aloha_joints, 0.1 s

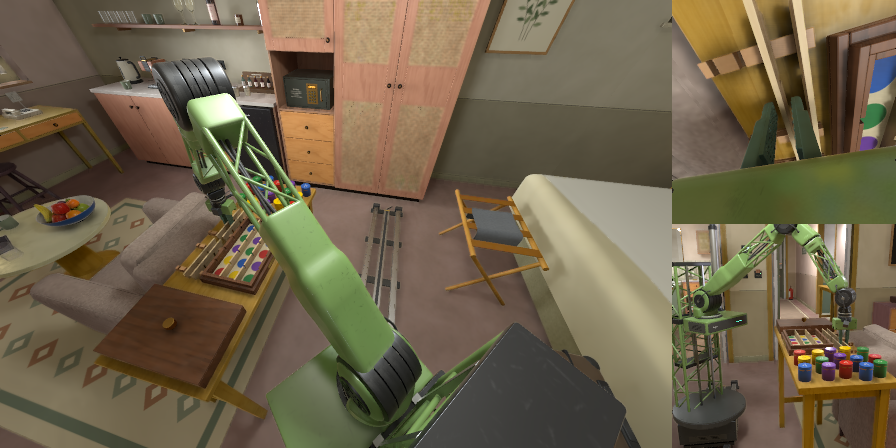R joints -7 50 96 0 34 57, 907 110 20, 0 0 -100, -76 -65 0, 20. Torso joints 609. Base. Camera 7 147 754, 58 -42 -70, -59 -81 0
[-0.130, 0.873, 1.676, -0.001, 0.591, 0.996, 0.19, 0.609, 0.000, 0.000, 0.000]

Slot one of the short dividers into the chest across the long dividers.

[-0.130, 0.873, 1.676, -0.001, 0.591, 0.997, 0.00, 0.609, 0.000, 0.000, 0.000]
